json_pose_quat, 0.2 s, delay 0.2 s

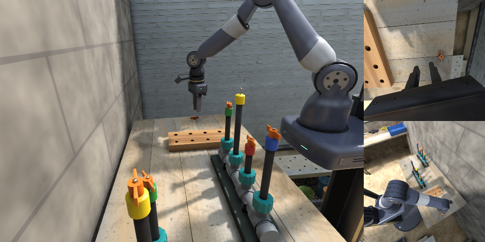R 482 -256 79, 0 1 -100, 21 -98 -1, 27. Base. Camera 628 636 401, -7 -92 -39, -99 10 -4
{"arm": {"position": [0.482, -0.256, 0.079], "rotation": [0.004, -0.995, -0.104, 0.000], "gripper": 0.027}, "base": [0.000, 0.000, 0.000]}

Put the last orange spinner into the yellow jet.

{"arm": {"position": [0.487, -0.311, 0.047], "rotation": [0.003, -0.999, -0.050, 0.000]}}
